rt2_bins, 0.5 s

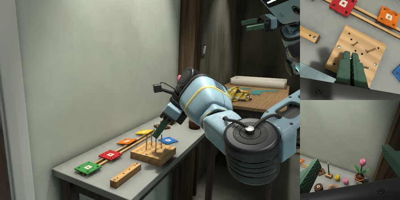R 387 -320 480, 94 29 -17, 33 -90 30, 110. L 559 290 91, 53 11 -84, 20 -98 -1, 3. Camera 234 955 362, 46 -86 -21, -88 -47 1

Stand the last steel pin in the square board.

0 128 128 128 128 128 128 0 128 128 112 128 128 128 255
